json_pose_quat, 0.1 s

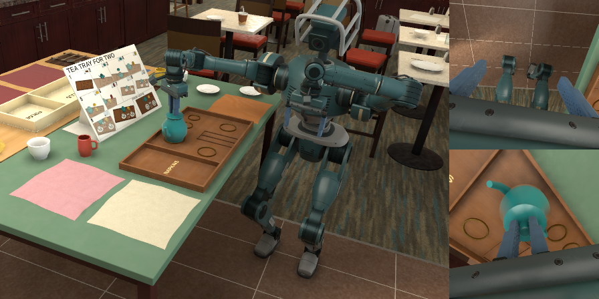R 474 -407 130, -1 1 -100, -33 -94 0, 16. L 408 84 189, 0 0 -100, 0 -100 0, 110. Base. Camera 1682 444 810, -77 -40 -49, -49 87 8
{"right": {"position": [0.474, -0.407, 0.130], "rotation": [0.002, -0.986, 0.169, 0.004], "gripper": 0.016}, "left": {"position": [0.408, 0.084, 0.189], "rotation": [0.000, 1.000, 0.000, 0.000], "gripper": 0.110}, "base": [0.000, 0.000, 0.000]}

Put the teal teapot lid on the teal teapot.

{"right": {"position": [0.474, -0.407, 0.126], "gripper": 0.013}}
